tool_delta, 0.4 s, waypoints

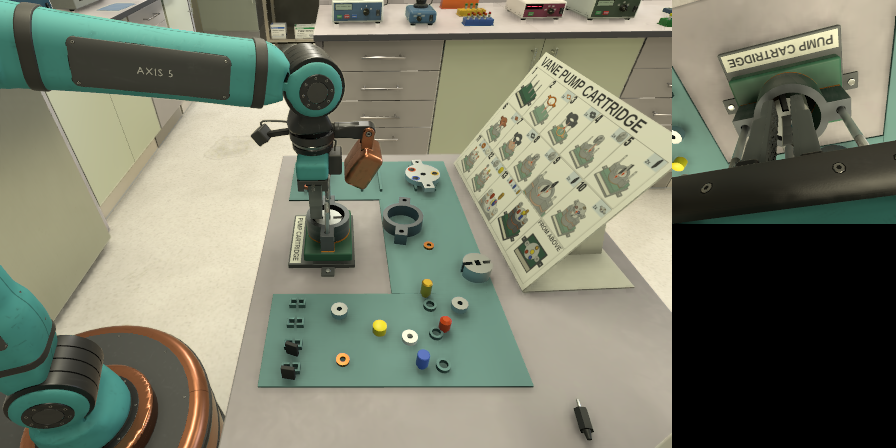R -40 416 564, 0 100 2, 0 -2 100, 14. Camera 496, -1 63 78, 100 1 0

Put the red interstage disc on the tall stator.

R501518431500500496500
